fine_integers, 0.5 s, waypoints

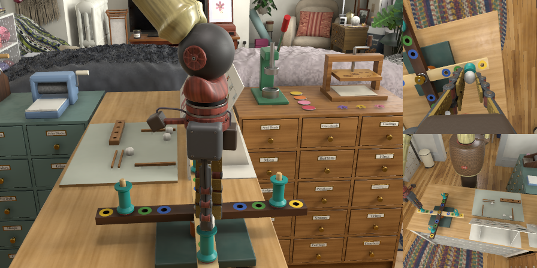R 689 -298 170, 0 4 -100, -16 -99 -4, 24. Base. Camera 659 -956 574, 3 93 -37, 100 -4 -1
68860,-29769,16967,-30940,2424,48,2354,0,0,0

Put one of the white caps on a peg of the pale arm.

68719,-29947,15738,-30620,2393,77,1340,-6,5,1
